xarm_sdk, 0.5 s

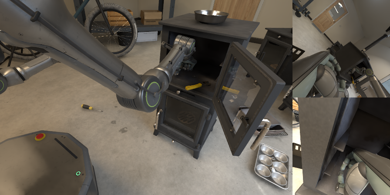R 811 -265 513, 9 21 -97, 100 -2 9, 9, tips 20 37 128, 22 73 130, 7 54 78, -12 49 70, -27 48 64. L 580 72 602, 0 -100 0, -100 0 1, 19, tips 20 -30 128, 20 -82 130, 7 -51 88, -12 -48 78, -26 -47 71. Camera 55 -580 921, 66 46 -59, 59 -81 3
right.set_servo_cartesian([811.3, -265.1, 512.6, 174.8, -12.1, 90.0])
right.set_gripper_position(65)
right.move_thumb(20.4, 36.7, 127.7)
right.move_index(22.1, 72.5, 129.7)
right.move_middle(7.4, 53.8, 78.5)
right.move_ring(-12.2, 48.8, 70.3)
right.move_little(-26.6, 48.4, 63.6)
left.set_servo_cartesian([580.4, 72.1, 602.4, 103.0, -89.7, -13.0])
left.set_gripper_position(143)
left.move_thumb(20.2, -29.6, 128.1)
left.move_index(20.3, -82.0, 129.5)
left.move_middle(7.5, -51.4, 88.1)
left.move_ring(-11.8, -47.7, 78.5)
left.move_little(-25.7, -46.8, 70.7)

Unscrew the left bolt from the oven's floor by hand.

right.set_servo_cartesian([811.3, -265.6, 512.7, 174.8, -12.1, 89.9])
right.set_gripper_position(3)
right.move_thumb(22.5, 47.6, 124.4)
right.move_index(23.4, 60.6, 126.6)
right.move_middle(7.4, 53.8, 81.0)
right.move_ring(-12.1, 48.8, 73.0)
right.move_little(-25.4, 48.4, 65.9)
left.set_servo_cartesian([580.5, 72.0, 602.4, 102.5, -89.7, -12.5])
left.set_gripper_position(146)
left.move_thumb(20.0, -29.6, 128.0)
left.move_index(19.9, -81.8, 129.3)
left.move_middle(7.5, -51.4, 87.9)
left.move_ring(-11.9, -47.5, 77.7)
left.move_little(-25.5, -46.6, 69.9)
